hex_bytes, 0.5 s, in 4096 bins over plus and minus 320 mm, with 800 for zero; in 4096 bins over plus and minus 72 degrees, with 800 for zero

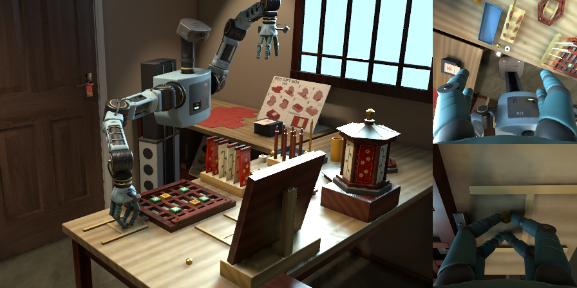R -299 750 1465, 1 100 0, -72 0 -70, 13, tips 19 -12 130, 19 17 131, -19 5 131, -19 -6 130. L 233 262 2146, 0 100 0, -44 0 -90, 112, tips 19 66 131, 19 -66 131, -19 -66 131, -19 66 131. Base. Camera 765, 0 30 95, 100 -2 0

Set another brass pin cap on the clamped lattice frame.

83D7BD6EC800800800FFF800800800800800800800800800800800800800800800800800800000800800800800800800800800800800800800800800800
